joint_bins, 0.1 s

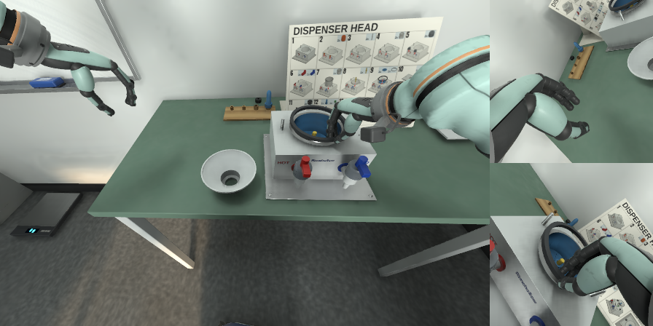R joints 82 60 -34 117 92 -100 74, 583 -122 130, 13 6 -99, 91 40 15, 3, tips 12 30 105, 20 45 105, 6 46 105. L joints 89 100 -39 109 131 -89 40, 529 314 221, 0 0 -100, -91 42 0, 28, tips 12 -19 105, 20 -59 105, 6 -60 106. Torso joints 99. Base. Camera 259 15 389, 65 14 -75, 15 -99 -5

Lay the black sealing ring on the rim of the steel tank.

137 126 121 120 137 119 128 0 128 128 128 128 128 128 128 128 128 128 128 128 128 128 128 128 89 128 128 128 128 128 128 128 128 128 128 128 128 128
